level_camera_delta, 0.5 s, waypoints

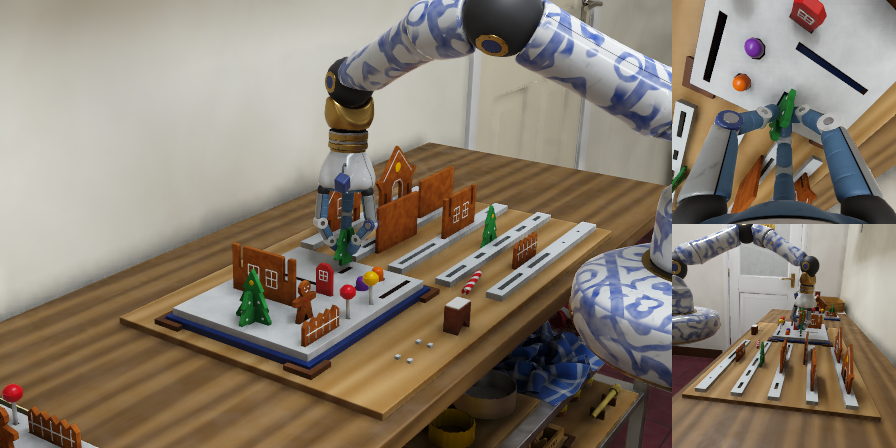R 20 541 1395, -2 99 -10, -82 4 57, 2, tips 0 -14 145, 6 4 144, -5 4 145. Camera 1397, 0 34 94, 100 -1 0

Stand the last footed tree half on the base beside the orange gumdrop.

R501506500502502500498t500512494i486492491m514490490
